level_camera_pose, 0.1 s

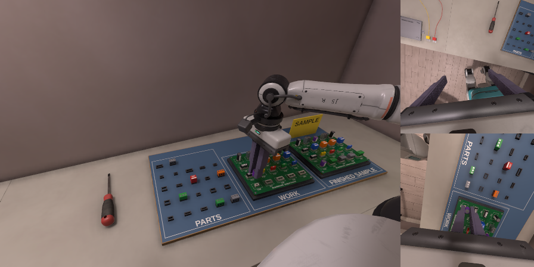R 168 429 422, 0 100 0, -47 0 88, 14. L -285 131 31, 0 100 0, 74 0 67, 128. Base. Head -42 34. Camera 526, 0 57 82, 100 0 0
R542607356500600500453500588014 L429533258500600500574500567128 B500500500 E500500

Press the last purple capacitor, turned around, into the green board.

R545608355501600500468500595000
